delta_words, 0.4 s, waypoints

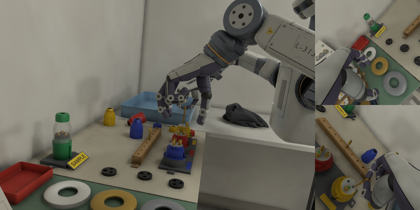R 136 250 1091, -6 100 -1, -99 -6 -14, 0, tips 18 35 106, 19 55 108, 6 45 63, -10 43 56, -22 42 51. L 70 137 550, 0 100 0, 90 0 -44, 60, tips 15 -9 125, 24 -84 126, 6 -84 126, -10 -40 66, -22 -39 59. Camera 1171, 2 21 98, 100 -9 0

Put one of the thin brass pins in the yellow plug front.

R down 10 tipaway 0t501504498i501495498m500500500r500500500l501499501 L right 0 close 1t500500500i500500500m500500500r500500500l500500500
